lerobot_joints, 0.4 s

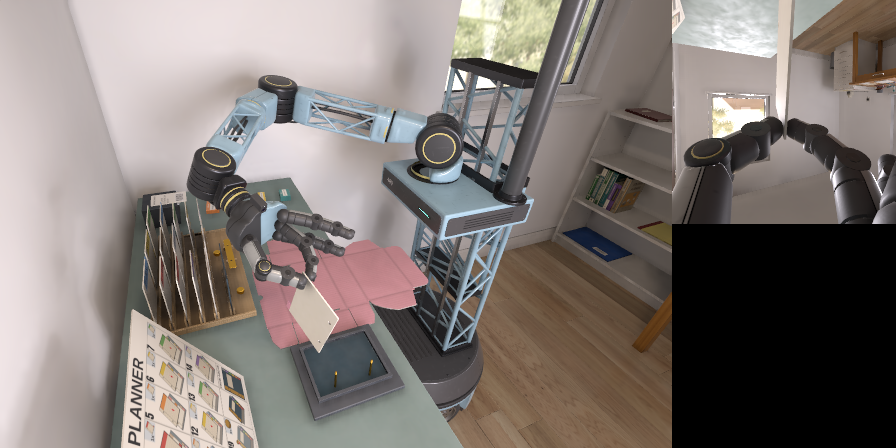R joints 34 80 87 101 -15 53 -166, 598 390 288, -43 82 -38, -89 -45 5, 0, tips 0 -13 175, 30 115 165, 0 10 178, -30 115 165. Torso joints 498. Base. Camera 728 865 717, -31 -78 -55, -94 35 3
{"j1.pos": 33.9, "j2.pos": 79.8, "j3.pos": 87.0, "j4.pos": 100.6, "j5.pos": -15.2, "j6.pos": 53.1, "j7.pos": -165.5, "grip.pos": 0, "thumb_x.pos": 0.0, "thumb_y.pos": -12.7, "thumb_z.pos": 175.2, "index_x.pos": 30.3, "index_y.pos": 114.8, "index_z.pos": 164.5, "middle_x.pos": 0.0, "middle_y.pos": 10.4, "middle_z.pos": 178.3, "ring_x.pos": -30.3, "ring_y.pos": 114.8, "ring_z.pos": 164.5, "t1.pos": 498.4, "forward.pos": 0.0, "left.pos": 0.0, "turn_left.pos": 0.0}

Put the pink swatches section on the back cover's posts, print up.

{"j1.pos": 34.6, "j2.pos": 85.8, "j3.pos": 89.8, "j4.pos": 100.6, "j5.pos": -17.2, "j6.pos": 53.3, "j7.pos": -165.4, "grip.pos": 0, "thumb_x.pos": 0.0, "thumb_y.pos": -11.4, "thumb_z.pos": 174.6, "index_x.pos": 30.3, "index_y.pos": 114.2, "index_z.pos": 165.3, "middle_x.pos": 0.0, "middle_y.pos": 8.0, "middle_z.pos": 177.3, "ring_x.pos": -30.3, "ring_y.pos": 114.2, "ring_z.pos": 165.3, "t1.pos": 499.2, "forward.pos": 0.0, "left.pos": 0.0, "turn_left.pos": 0.0}
